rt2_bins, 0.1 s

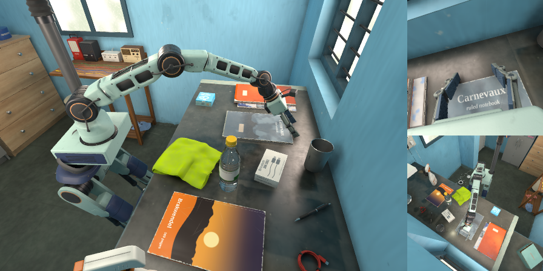R 863 118 21, 63 -8 -78, -13 -99 0, 90. Base. Camera 525 -654 614, -7 76 -64, 100 6 -3

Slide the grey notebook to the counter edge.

0 113 130 129 128 130 128 88 128 128 128
